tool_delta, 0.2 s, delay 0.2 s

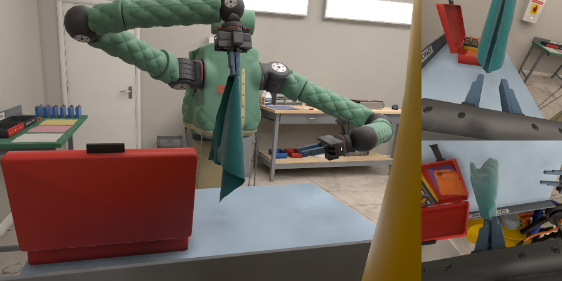R 76 11 1009, 10 95 -29, 95 0 30, 3. L 322 264 1026, -97 24 -7, -7 0 100, 30. Base. Camera 504, 1 22 97, 100 -4 0

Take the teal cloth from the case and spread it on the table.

R499499500501500503498 L500500500 B500500500
